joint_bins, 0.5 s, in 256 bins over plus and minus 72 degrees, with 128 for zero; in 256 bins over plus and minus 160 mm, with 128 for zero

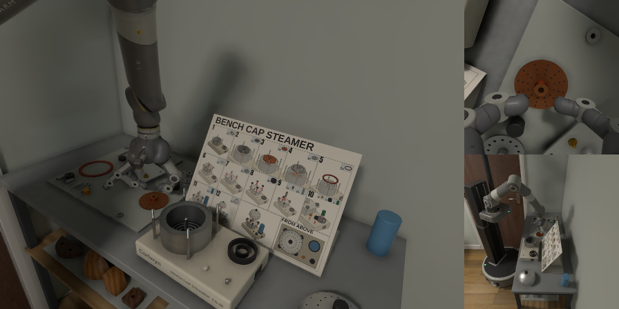R joints 8 50 37 116 -66 39 -83, 493 190 854, 0 0 -100, -78 62 0, 30, tips 0 -28 158, 30 125 157, 0 25 160, -30 125 157. Torso joints 833. Base. Camera 282 -511 1342, 51 73 -45, 84 -54 7

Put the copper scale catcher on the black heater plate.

126 134 125 126 122 125 134 50 128 128 128 128 128 128 128 128 128 128 128 128 129 128 128 128
